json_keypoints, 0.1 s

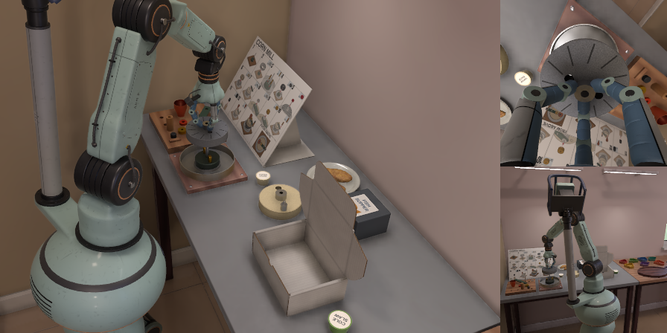R 398 155 177, -3 1 -100, 27 96 0, 19, tips 0 -17 146, 17 9 147, -14 8 146. Base. Camera -474 -962 1082, 55 58 -60, 74 -67 3
{"arm": {"points": [401.2, 154.4, 297.1, 392.4, 136.5, 177.2, 403.1, 174.1, 177.2], "thumb": [0.0, -17.2, 146.2], "index": [16.9, 9.4, 146.9], "middle": [-13.8, 8.4, 145.5]}, "base": [0.0, 0.0, 0.000]}

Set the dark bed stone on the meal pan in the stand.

{"arm": {"points": [401.1, 154.5, 270.6, 391.7, 134.5, 150.7, 403.6, 176.3, 150.7], "thumb": [1.0, 11.7, 129.1], "index": [-21.9, -13.8, 112.9], "middle": [20.3, -7.7, 118.5]}}
